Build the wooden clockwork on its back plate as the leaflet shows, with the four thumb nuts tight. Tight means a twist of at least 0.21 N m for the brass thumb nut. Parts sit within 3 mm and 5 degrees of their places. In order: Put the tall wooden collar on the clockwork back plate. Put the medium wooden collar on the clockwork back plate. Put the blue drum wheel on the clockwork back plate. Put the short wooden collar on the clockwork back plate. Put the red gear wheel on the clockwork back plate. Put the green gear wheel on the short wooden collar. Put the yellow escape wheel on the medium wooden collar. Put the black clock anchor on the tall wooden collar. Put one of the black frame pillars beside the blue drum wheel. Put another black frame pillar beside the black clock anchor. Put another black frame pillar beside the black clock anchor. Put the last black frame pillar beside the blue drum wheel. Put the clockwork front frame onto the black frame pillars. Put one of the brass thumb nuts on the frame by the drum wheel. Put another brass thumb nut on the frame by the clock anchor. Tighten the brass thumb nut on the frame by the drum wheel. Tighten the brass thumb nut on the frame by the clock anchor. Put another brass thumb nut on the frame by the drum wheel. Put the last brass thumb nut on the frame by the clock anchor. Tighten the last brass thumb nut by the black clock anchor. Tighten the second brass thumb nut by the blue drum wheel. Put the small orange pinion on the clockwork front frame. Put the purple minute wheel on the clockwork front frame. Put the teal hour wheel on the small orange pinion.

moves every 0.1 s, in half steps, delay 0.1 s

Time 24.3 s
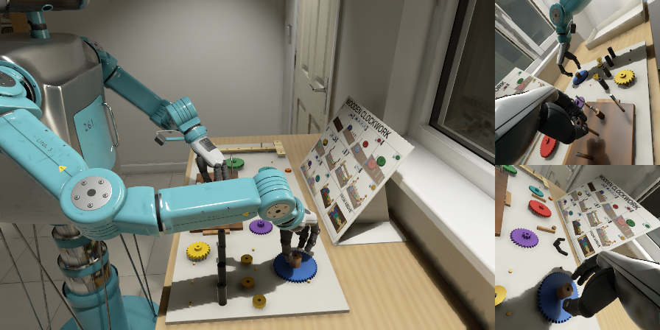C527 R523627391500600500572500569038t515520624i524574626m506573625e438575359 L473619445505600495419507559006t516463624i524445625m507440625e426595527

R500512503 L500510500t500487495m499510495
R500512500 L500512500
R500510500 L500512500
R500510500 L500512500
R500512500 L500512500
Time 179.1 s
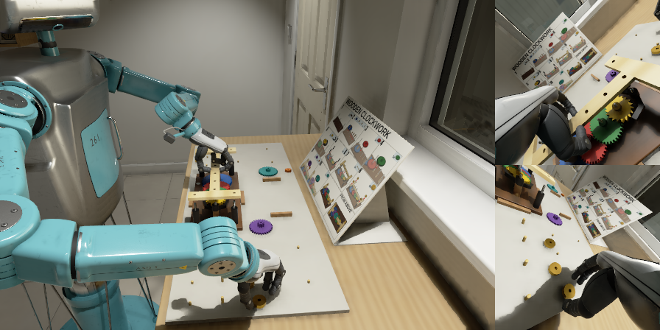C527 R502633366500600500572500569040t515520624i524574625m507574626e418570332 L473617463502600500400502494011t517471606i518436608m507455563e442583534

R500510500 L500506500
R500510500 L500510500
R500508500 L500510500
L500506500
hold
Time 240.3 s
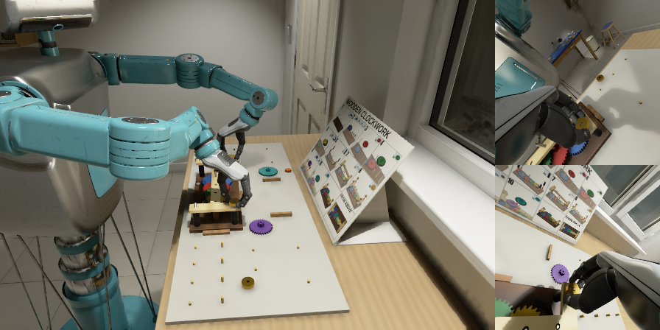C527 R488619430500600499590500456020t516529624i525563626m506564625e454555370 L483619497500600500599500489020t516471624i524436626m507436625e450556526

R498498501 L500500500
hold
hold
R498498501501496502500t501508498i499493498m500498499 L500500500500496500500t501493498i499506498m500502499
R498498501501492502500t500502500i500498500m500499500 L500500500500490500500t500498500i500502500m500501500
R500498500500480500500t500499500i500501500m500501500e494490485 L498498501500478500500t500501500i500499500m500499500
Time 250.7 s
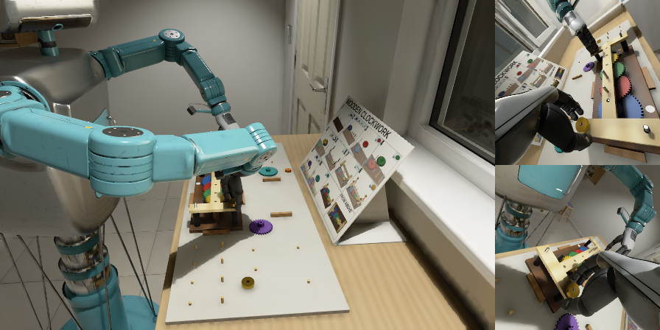C527 R487618430500600501456499590038t515520625i524573626m507573626e450556363 L482619497499600500428499570037t515479624i524427625m506427626e428543570

R500500500500406500500 L504498502499402498500
R500502500500396500500e526500605 L504498499500394497500
R500502500497392500500 L502500499502392499500
R500500500497392500500 L500500500502390499500
R500500500499398498500e505490575 L500500500502398499500e558506419
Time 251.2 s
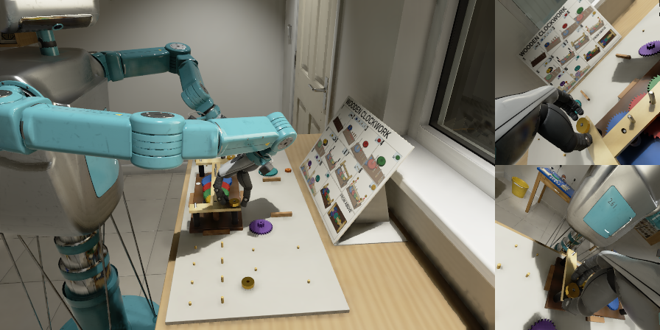C527 R487618430500600501403500524038t515520625i524573626m507573626e458557387 L483618497500600499400499490037t515479624i524427625m506427626e435553563

R502500499499436498500 L499500498503436500500
L499500498503476500500
hold
R501500502499500498500
Rt500506500i500496500m500497500 Lt500497500i500502500m500504499
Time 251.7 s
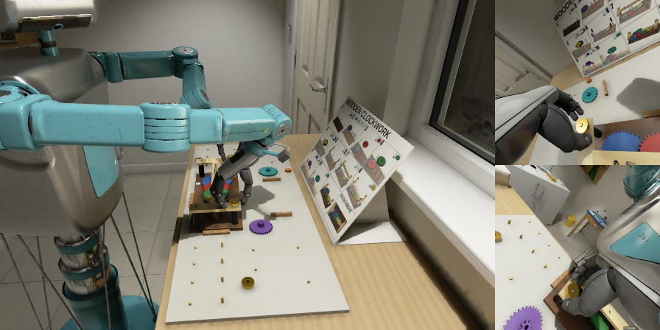C527 R487618430500600500403500476038t515520625i524573626m507573626e458556397 L483618497500600500417500444037t515479624i524427625m506427626e442554552

Rt500508500i500494500m500494500 L501502502t500495500i500504500m500506499
Rt500508500i500494500 Li500504500
R500502500t500507500i500494500m500494500 Lt500496500i500504500m500505500
R500502500500502500500t500501499i500494500m500494500 L500502500500502500500t500501500i500504500m500504500
R500500500500504500500i500494500m500494500 L500502500500504500500i500504500m500504500
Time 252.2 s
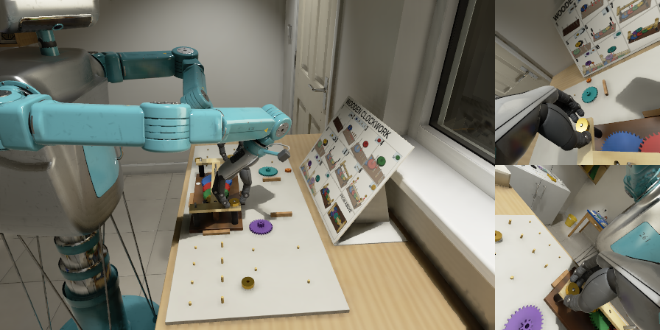C527 R488618430500600500403500476025t515527625i524566626m507567626e458556397 L483619497500600500417500444028t515475624i524432625m506433625e442554552

R500500500500508500500m500497500 L500500500500508500500i500505500m500504500
R500500500500520500500t500510498i499497499m500498498 L500500500500520500500i500505500m500504500
R500500500500536500500t501517496i498495498m499495497 L500500500500536500500i500505500m500499500
R500502500500562500500t502520495i498493497m499493496 L500500500498562501500i500501500m500501500e469486547
R498500501500586500500t502516496i499494498m499493497 L500500500498586501500t501494499i499502499m500503499
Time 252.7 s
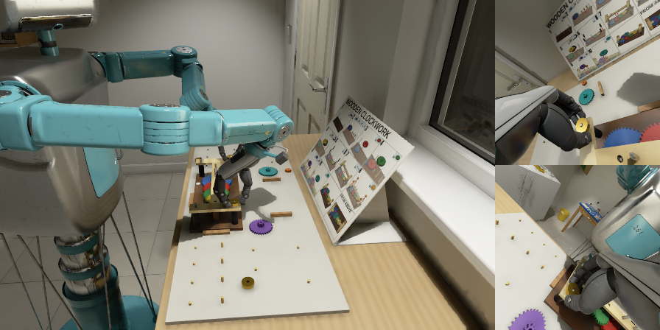C527 R488619430500600500400500498020t515529624i524563626m506564625e458557392 L483619497500600500407500464024t515476624i524438626m506437625e438552558

R498500501500596500500t502512497i499495498m500494498e489500417 L497500500500596500500t501488498i499505498m500506498e452484564
R498500501501596502500 L497500500500596500500t501484496i498508497m500507497
R500500500501590502500 L497500500498592501500
R500500500502584499500e474492415 L497500500498586501500i498510498m500508497e476468522
R500498500502576499500 L497500500498576501500t500487497
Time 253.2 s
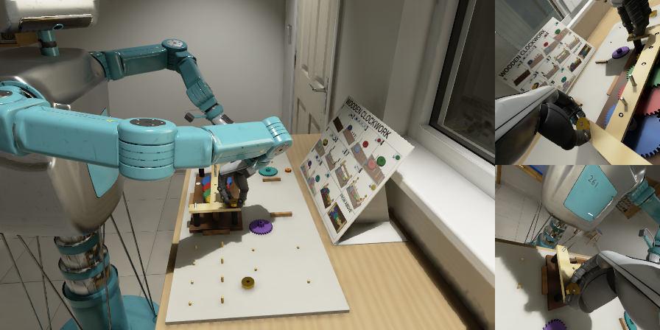C527 R487619430500600499427500569020t515529624i524563625m506564625e455557373 L483619497500600501408499540019t516472624i524437625m506439625e429549570

R500500500501566502500t501513497i499494499 L498500501498566501500i499510497
R500500500501560502500t502515496i499493498m500493497 L498500501498562501500
R500498500500560500500t502516496m500492497e475480454 L498500501500560500500e508506494
R499500498500564500500t503517495i499492497 L500500500500564500500
R499500498500566500500m499491497 L500500500500566500500
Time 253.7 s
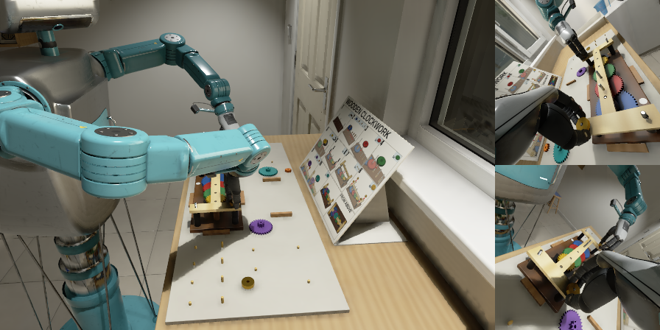C527 R487619430499600499488501599019t514530624i524562625m507565625e446552355 L483619497501600500455500589019t516472624i524438625m506439625e429547569

R500500500500564500500e481458474 L498500501498566501500
R500500500500560500500 L498500501498560501500
R500500497499556498500e494440502 L500500503501556502500
R500500497500554500500e495452503 L501498502501556502500
R499500498500554500500e494484499 L501500502500556500500e531508461
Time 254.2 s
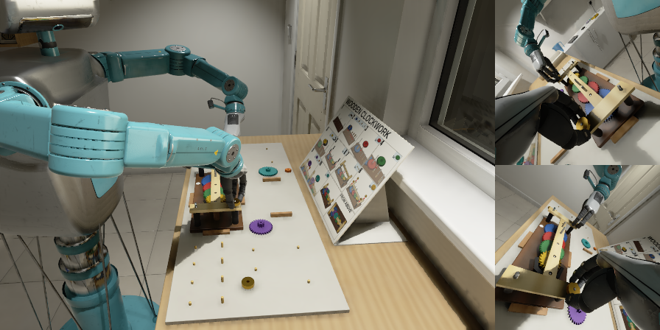C527 R487619430500600500543500590019t515530624i525563625m506565626e443540353 L483619497500600500510500599019t516472624i525437626m507439625e435555563

R499500498498556501500e496520491 L498500501500556500500
R500500497498558501500e496548483 L498498501502556499500
R503500498499568498500 L500500503503566500500
R503500498499584498500 L501500502503582500500
R503500498499594498500 L501500502502592499500e540502412
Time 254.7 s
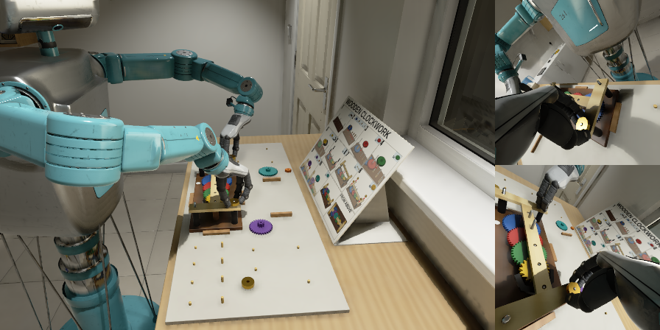C527 R487619430499600500581501559019t515530624i525563625m506565626e443547351 L483619497500600499557500582019t515472624i524437625m506439625e442557552

R503500498499598498500 L500500503500596500500
R503498498500600500500 L500500503503598500500
R503500498500600500500 L501500502503598500500e519492420
R500500497497580500500e529502568 L501498502502578499500
R499498498497542500500 L500498500500540500500
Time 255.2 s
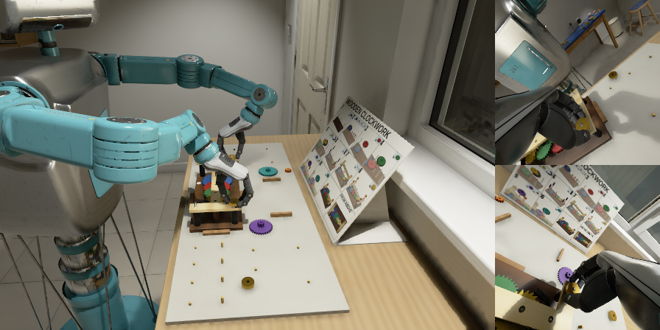C527 R487619430499600501596501473019t517530624i525563625m506564626e452553366 L483619497500600500600500507019t514473624i524438625m506439625e450557529

L500498500500512500500
hold
Rt500516496i498491498m500491496
R500498497500496500500t500509498i499495499m500495498 L498498501500496500500t501492498i499504499m500505498
R500498497500494500500t500501500i500499500m500499500 L498498501500494500500t500499500i500501500m500501500
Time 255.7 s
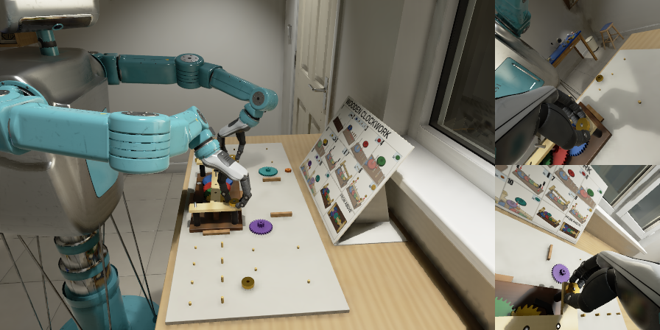C527 R487619430500600500590500456019t516529625i525563625m506564625e454552371 L483619497500600500599500489019t514473624i524438625m506439625e450556526

R499498498500486500500t500500499i500501499m500501500 L500498500500486500500t500501500i500499500m500499500
R500498500500472500500t500500499i500502499m500502500 L500498500500472500500t500501500i500498500m500498500
R500498500500450500500t500499500i500502500m500503500 L500498500500450500500t501501500i500498500m500498500
R500498500500420500500t499498500i500503500m500503500e471482435 L500498500499420498500t501502500i500497500m500498500
R500500500500398500500t499493500i500508501m500507500 L500500500499398498500t501507500i500491500m500489499e479500587
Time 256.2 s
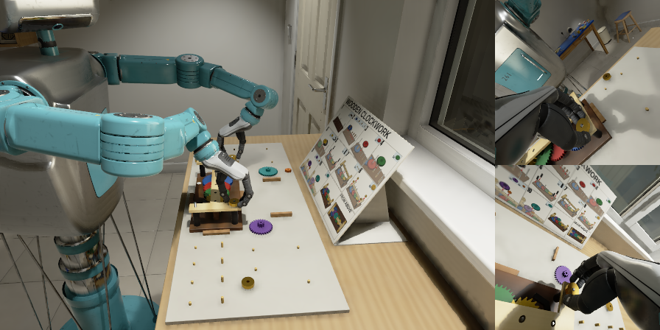C527 R488618430500600500597500476024t517526625i525565625m506566626e452552366 L483619497500600500599500510024t514475624i524436626m506436626e450557530

R498500501501390502500t499494500i499507500 L500500500500392500500m500491500
R498498501501396502500t499496500 L499498498498398501500t500503500m500494500
R500498500502414499500e477470472 L499498498497414500500t500499500i499498500e462494581
R500500500502428499500 L500498500497428500500
R500498500503432500500 L499500498497434500500
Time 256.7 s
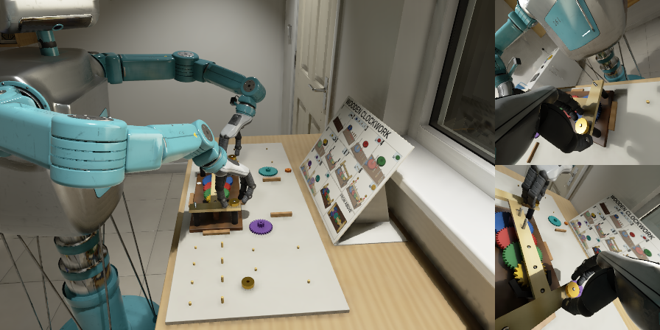C527 R487619430499600499575501566037t516521625i524573625m506573626e443544351 L483618498501600501548499588038t515480624i524427626m506427626e440556556

R502498499503436500500 L500500497497438500500
R502498499502440499500e503502508 L500498500498440501500e467482543
R501500502500442500500 L500500500498442501500
R501500502500440500500 L500500500500440500500
R498502501500436500500 L500500500500436500500e477458524
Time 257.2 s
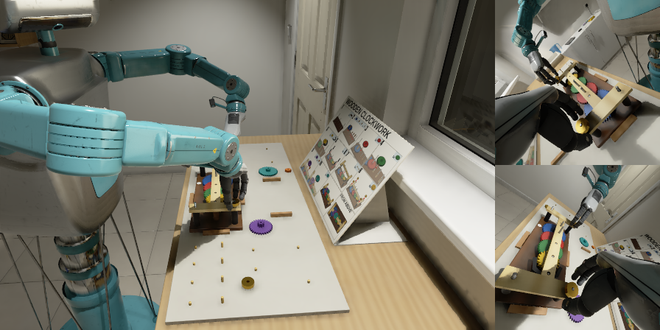C527 R488618430500600499533501594037t516520625i524573625m506573626e443545352 L483618497500600500498500600037t515479624i524427626m506427626e433553565

R497500500500432500500 L500500500499434498500
R500500500500432500500 L500500500500434500500
R500500500500440500500 L499500498498440501500
R500500500500446500500e522510541 L499498498498446501500e496474498
R500500500500446500500 L497500500500446500500e493514510
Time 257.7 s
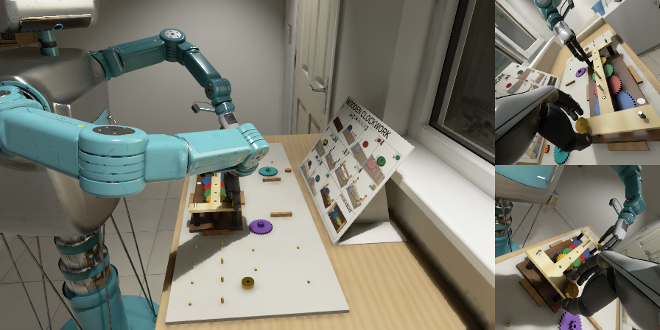C527 R487618430500600500469500595037t516520625i524573625m506573626e450555361 L483619497500600500439500579037t515479624i524427626m506427626e429539568

R501500502500442500500 L500500500500442500500e493544515
R501502502499424498500 L503500500500424500500e502558506
R500500500499406498500 L504498502500404500500
R500502500498396501500 L503500500500394497500
R502502499498394501500e519498605 L502500499500390497500e552516438
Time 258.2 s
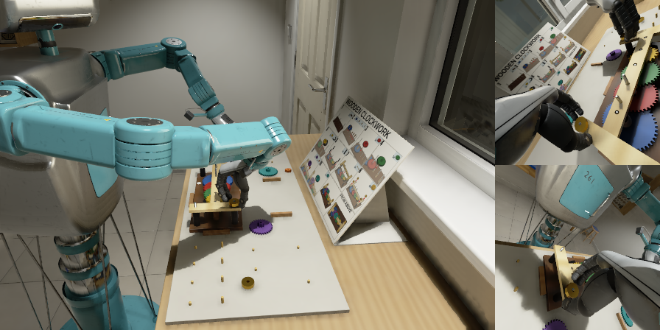C527 R487618430500600500415500552037t516520625i524573625m506573626e457558382 L483619497499600500402499520037t515479624i524427626m506427626e432551566

R500500500499392498500 L502500499502390499500
R500498500499398498500 L500498500503398500500e553506420
R502500499499436498500 L497500500503436500500
hold
hold
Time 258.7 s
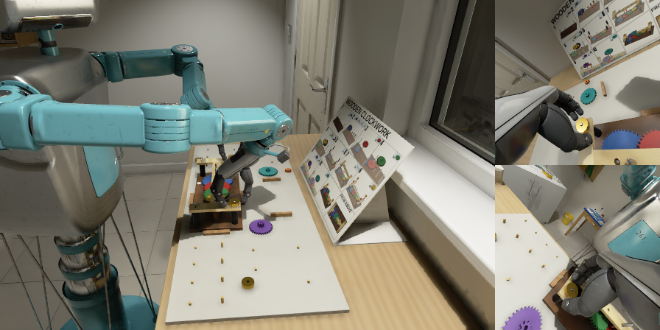C527 R487618430499600501403499476037t516520625i524573625m506573626e458556397 L483618497500600500417500445037t515479624i524427626m506427626e442553552

R501500502497500500500 L500500500500500500500
hold
hold
Rt499505500i500498501m500496500 Lt500497500i500503500m500503500
R499502498t499510500i500492501m500491500 L502502499t500491500i500509500m500509500
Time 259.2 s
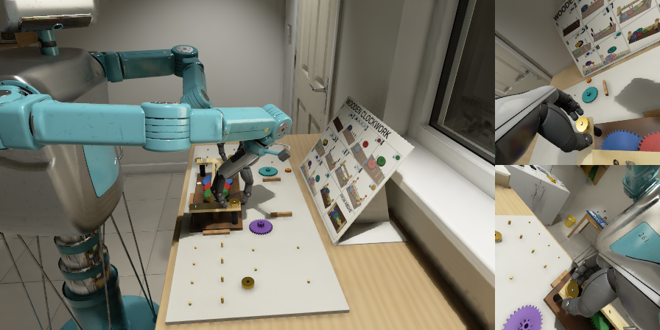C527 R487618430499600500403499476037t516521625i524573625m506573626e458556398 L483618497500600500417500444037t515479624i524427626m506427626e442553552

Ri500488500m500489500 Lt500493500i500507500m500506500
R500502500t501509498i499495498m500495498 L499502498t501491498i500504499m500504498
R500502500502502499500t502518494i499494497m500494496 L499502498500502500500t502482494i499508497m499508496
R500502500502504499500t503528489i498491496m499489494 L499500498500504500500t503473490i498513495m499513494
R500500500500508500500t503529488i498488496m499487494 L500498500500508500500t503474490i498514496m499514495
